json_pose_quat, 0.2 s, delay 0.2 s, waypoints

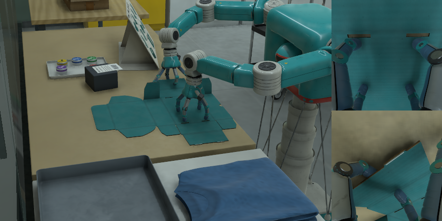R 535 -210 807, -3 26 -97, -13 96 26, 40, tips 0 -27 111, 95 0 110, 0 27 111, -95 0 110. L 536 88 815, 0 0 -100, 71 71 0, 105, tips 0 59 123, 59 0 124, 0 -59 123, -59 0 123. Base. Camera 1047 1610 1629, -23 -86 -45, -97 25 2
{"right": {"position": [0.535, -0.210, 0.807], "rotation": [0.006, 0.069, -0.989, -0.130], "gripper": 0.040, "thumb": [0.000, -0.027, 0.111], "index": [0.095, 0.000, 0.110], "middle": [0.000, 0.027, 0.111], "ring": [-0.095, 0.000, 0.110]}, "left": {"position": [0.536, 0.088, 0.815], "rotation": [0.000, -0.384, -0.923, -0.002], "gripper": 0.105, "thumb": [0.000, 0.059, 0.123], "index": [0.059, 0.000, 0.124], "middle": [0.000, -0.059, 0.123], "ring": [-0.059, 0.000, 0.123]}, "base": [0.000, 0.000, 0.000]}

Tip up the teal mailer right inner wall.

{"right": {"position": [0.537, -0.211, 0.822], "rotation": [0.015, 0.067, -0.966, -0.251], "gripper": 0.041, "thumb": [0.000, -0.027, 0.112], "index": [0.097, 0.000, 0.108], "middle": [0.000, 0.026, 0.111], "ring": [-0.097, 0.000, 0.108]}, "left": {"position": [0.535, 0.089, 0.798], "rotation": [-0.004, -0.383, -0.924, -0.001], "gripper": 0.103, "index": [0.052, 0.000, 0.126], "middle": [0.000, -0.057, 0.124], "ring": [-0.058, 0.000, 0.124]}}
